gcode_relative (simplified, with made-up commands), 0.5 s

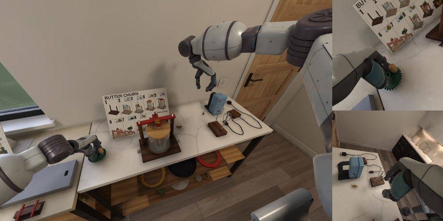R 698 -448 317, 0 0 -100, -66 -75 0, 32, tips 21 32 153, 34 84 154, 9 84 154. L 618 245 53, 0 0 -100, -97 23 0, 14, tips 21 -39 153, 34 -74 155, 9 -74 154. Base. Head -18 40. Camera 138 -25 677, 73 -24 -64, -31 -95 0

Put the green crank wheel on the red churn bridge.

T1 G91 G1 X0.0 Y0.0 Z0.0 A0.0 B0.0 C0.0 S32.2
T2 G91 G1 X4.6 Y-58.7 Z86.3 A0.0 B-0.2 C2.5 S0.0
